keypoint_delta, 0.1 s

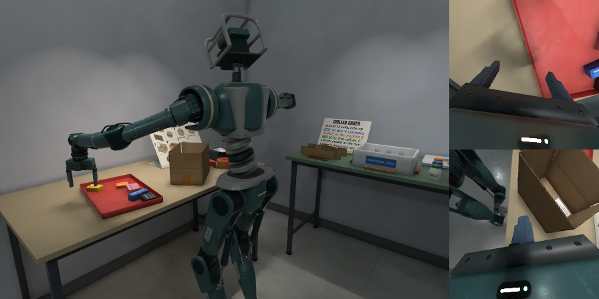R -4 322 1573, -46 74 -48, -86 -23 46, 0. L -658 449 1168, 0 100 -1, 99 0 11, 96. Base. Camera 552, 0 24 97, 100 0 0

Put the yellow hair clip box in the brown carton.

R500500500499499499499499499 L499501500501499500501499500 B498523450
